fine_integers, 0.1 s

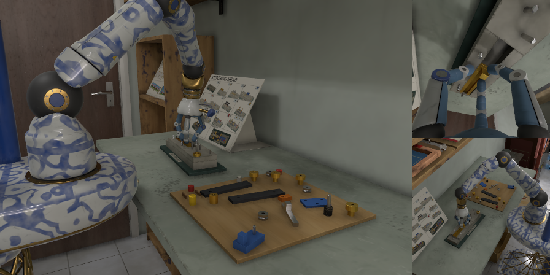R 476 268 68, -6 13 -99, -100 3 6, 28, tips 0 -23 146, 19 10 146, -19 11 146. Base. Camera 39 -784 351, 42 87 -24, 90 -44 -1
47620,26759,6770,-21408,22204,2104,2794,0,-2314,14567,1862,1037,14624,-1859,1072,14648,0,0,0

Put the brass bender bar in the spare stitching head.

47706,26814,6654,-21426,22229,2139,3169,0,-2796,14852,1846,1013,14627,-1916,1078,14645,2,0,0
